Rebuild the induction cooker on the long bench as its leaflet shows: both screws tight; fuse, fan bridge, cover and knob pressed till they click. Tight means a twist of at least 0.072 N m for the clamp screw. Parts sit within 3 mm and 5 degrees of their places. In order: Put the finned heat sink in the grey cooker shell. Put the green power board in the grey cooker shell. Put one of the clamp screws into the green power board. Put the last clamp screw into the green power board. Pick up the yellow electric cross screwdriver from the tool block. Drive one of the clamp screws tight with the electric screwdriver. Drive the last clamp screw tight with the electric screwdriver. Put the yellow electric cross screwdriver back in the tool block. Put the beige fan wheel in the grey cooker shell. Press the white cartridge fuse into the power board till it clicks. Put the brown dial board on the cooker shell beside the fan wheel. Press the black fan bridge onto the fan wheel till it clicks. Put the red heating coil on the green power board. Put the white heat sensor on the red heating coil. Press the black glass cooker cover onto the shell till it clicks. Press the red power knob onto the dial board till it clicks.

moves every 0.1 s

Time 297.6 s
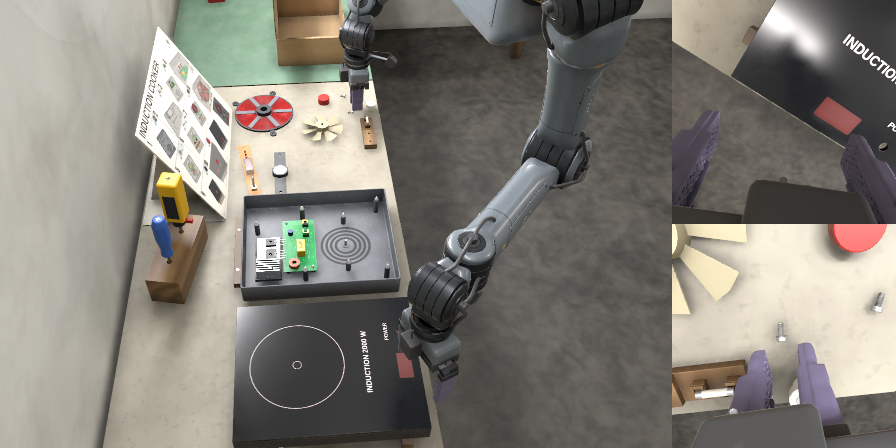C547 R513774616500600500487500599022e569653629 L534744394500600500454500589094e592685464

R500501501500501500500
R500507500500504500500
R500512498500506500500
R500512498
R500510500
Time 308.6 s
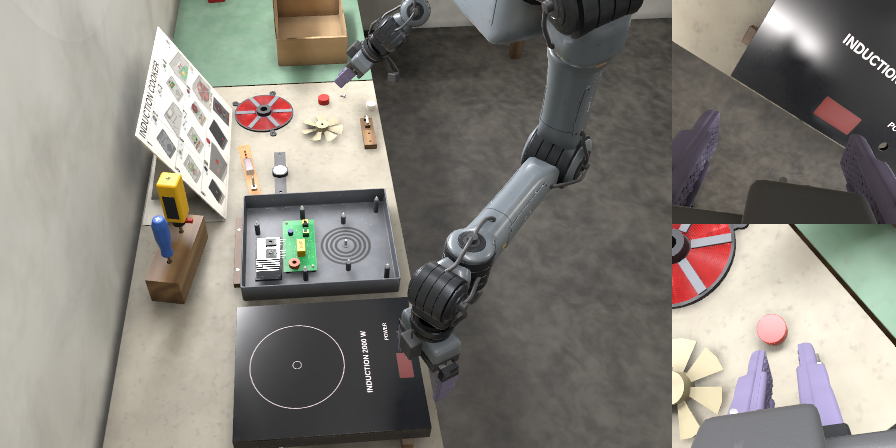C547 R503762630440577523537501593022e552638642 L534744394500600500454500589094e592685464

R504522517504493508500
R502523506
R500516501
hold
R500501500
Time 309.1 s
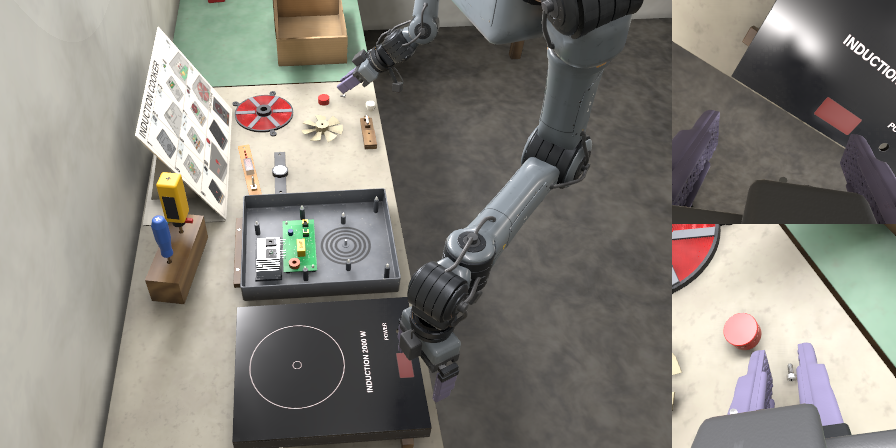C547 R504771635434572521531500595022e557648636 L534744394500600500454500589094e592685464

hold
hold
R500503500500502500500
R501507501500505500500
R501510501500506499500
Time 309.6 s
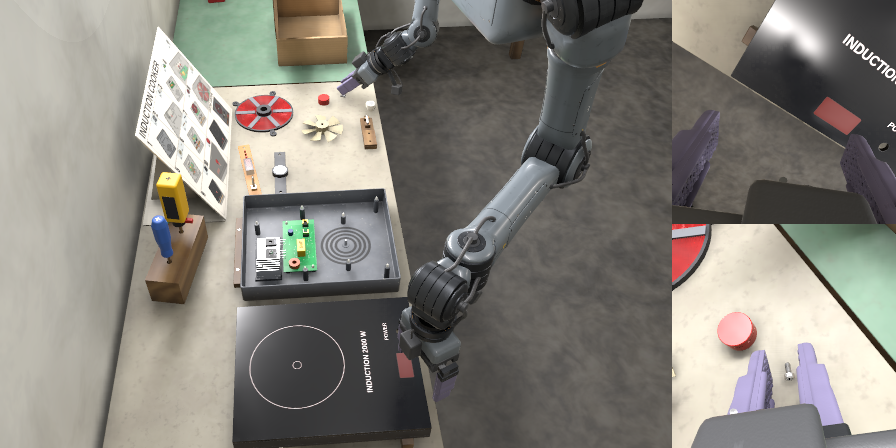C547 R504773635435572525536500593022e558650635 L534744394500600500454500589094e592685464

R501511500500505499500
R500510500500503500500
R500508500
R501505500
R500502501
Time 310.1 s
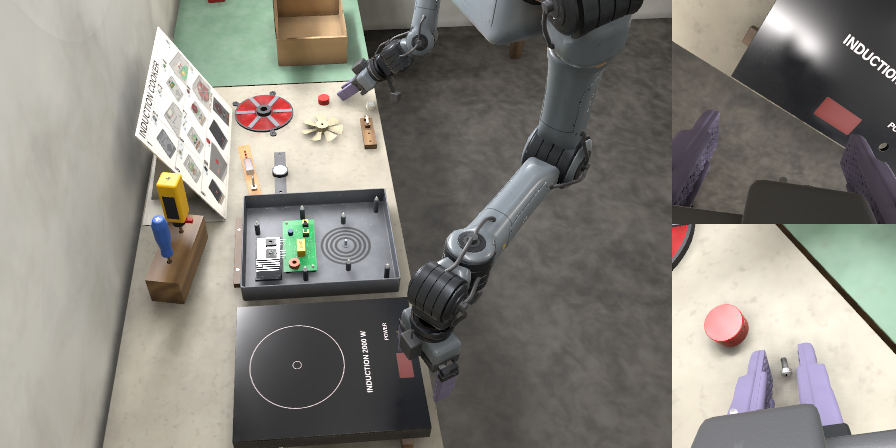C547 R504777635436572527539500592022e559654631 L534744394500600500454500589094e592685464

hold
R500500500500500500497
hold
hold
hold
R500500500500500500497
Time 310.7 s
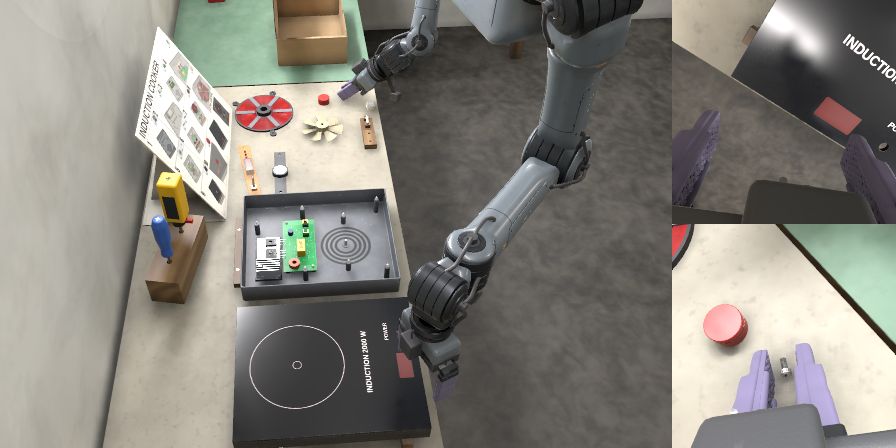C547 R504777635436572527539500592019e559654631 L534744394500600500454500589094e592685464

hold
R500500500500500500497
hold
R500500500500500500497
hold
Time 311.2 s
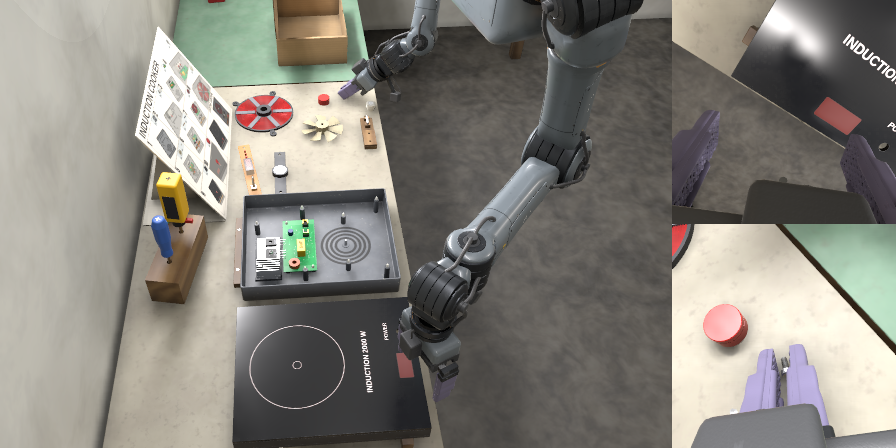C547 R504777635436572527539500592010e559654631 L534744394500600500454500589094e592685464

R500500500500500500497
hold
hold
hold
R500491500
R499480499
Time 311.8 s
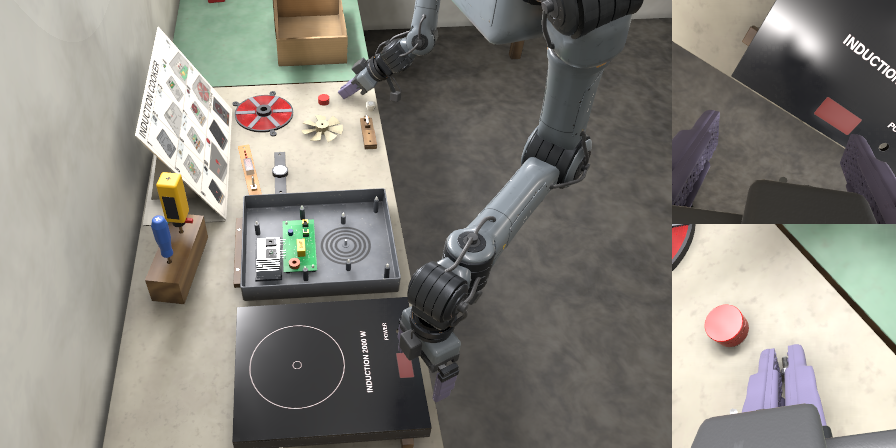C547 R504776635436572527539500592008e559653632 L534744394500600500454500589094e592685464

R498469497500501499500e492474520
R497464491499502498500e487469523
R494469481498502496500
R490479471496503494500
R487490460494505492500
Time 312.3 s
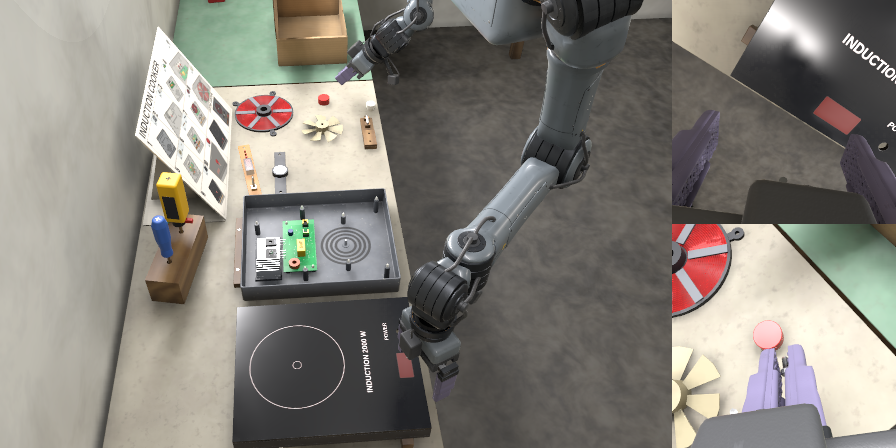C547 R502760627442577527542500591008e553639642 L534744394500600500454500589094e592685464

R484498453494506490500
R484501449494506489500
R484502448493506489500
R485503449492506489500e495519490
R485502449492506488500
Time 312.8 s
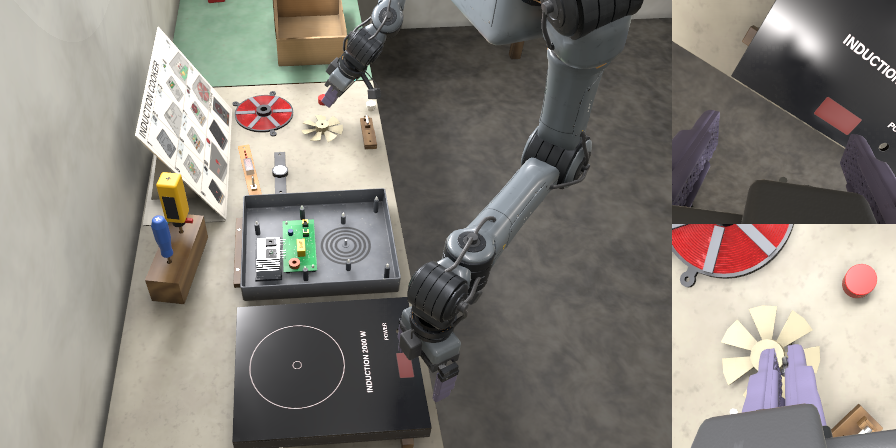C547 R493760600462590522553502585008e549646639 L534744394500600500454500589094e592685464

R484501448493506488500
R484501448493506489500
R485501448493506489500
R485501449492506488500
R485502448492506489500
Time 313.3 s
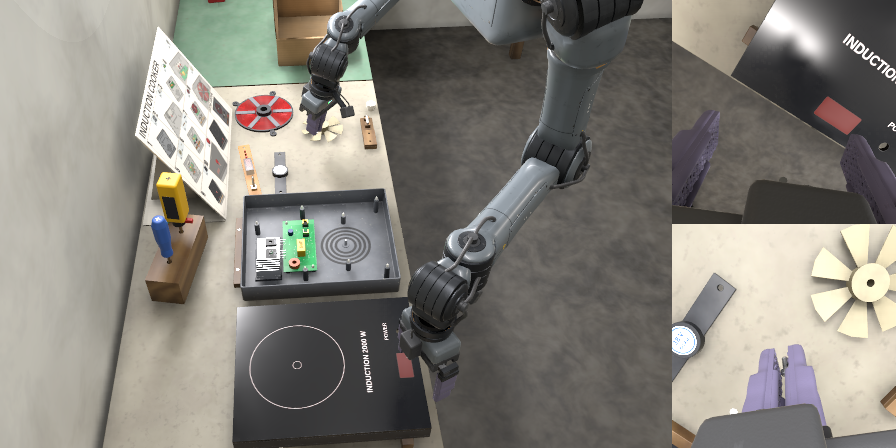C547 R484760571484598512563501578008e556670616 L534744394500600500454500589094e592685464

R485502447491505490500e499541425
R484501447491505490500e491532424
R484500447490506491500e486524425
R485500446490506491500
R485501447491506491500
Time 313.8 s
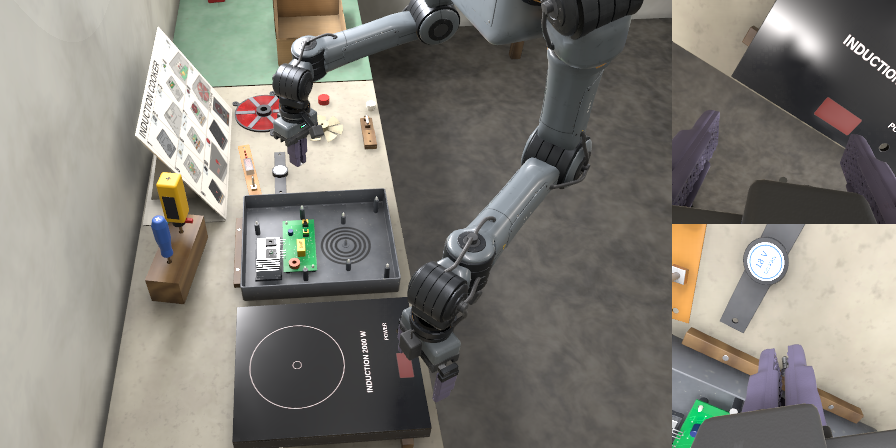C547 R476761542502600495571502570008e551686575 L534744394500600500454500589094e592685464

R483500447490506491500
R483499447490506491500
R484499447491506492500
R484499447491506492500
R483500450491506492500e466491473
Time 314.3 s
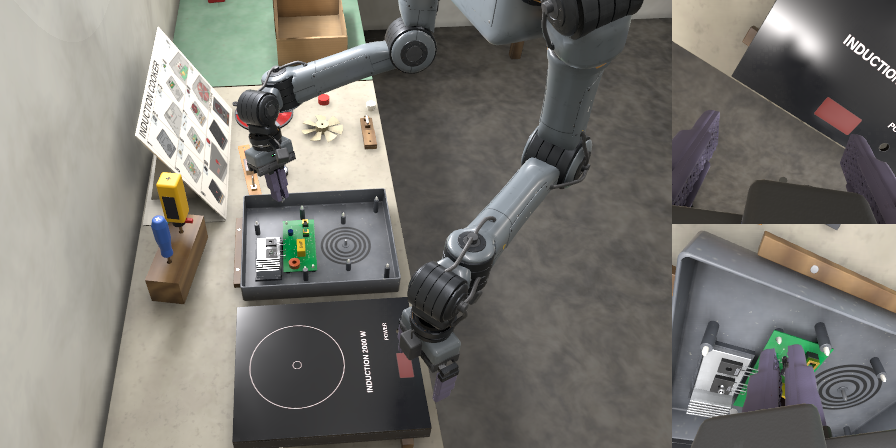C547 R467761512518595476579501561008e536686550 L534744394500600500454500589094e592685464

R484502452491506492500e462490482
R488511464493504494500e466492495
R493521478495503497500
R497523491
R499519499
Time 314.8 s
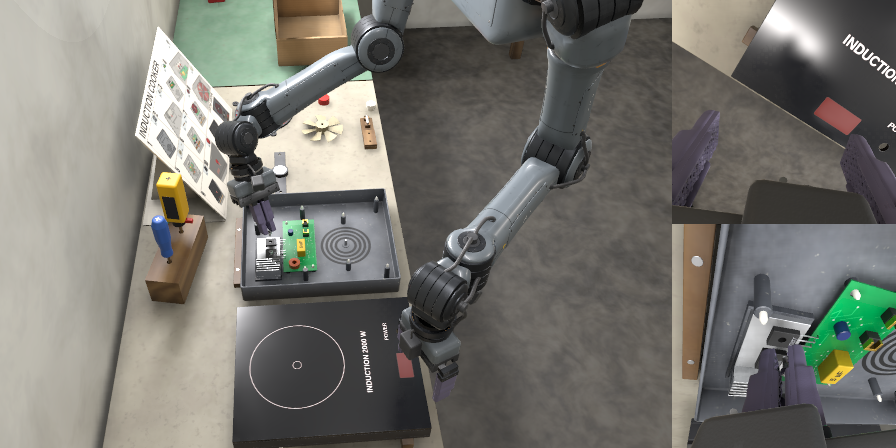C547 R461768495525590464583499555008e519682546 L534744394500600500454500589094e592685464

R499511502
R500504501500500500500
hold
R500500501
hold
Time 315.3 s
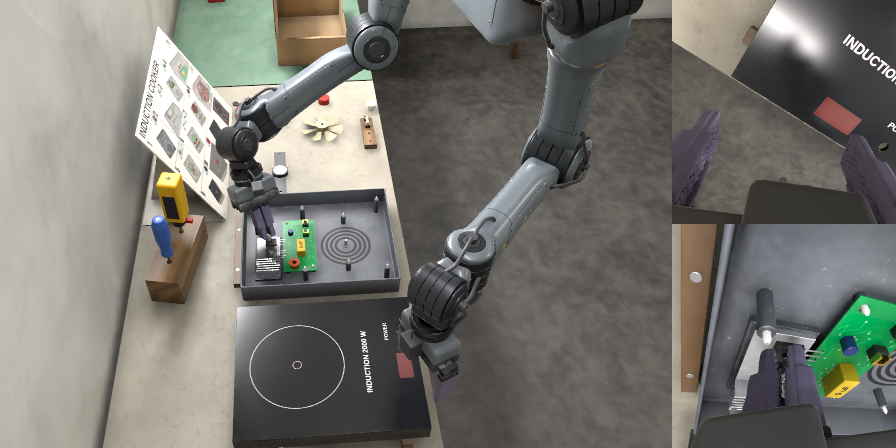C547 R461771495524590464583500555008e517681547 L534744394500600500454500589094e592685464

R501501500502500501500
R502501499503500503500
R502502499
R501504500
R498503500
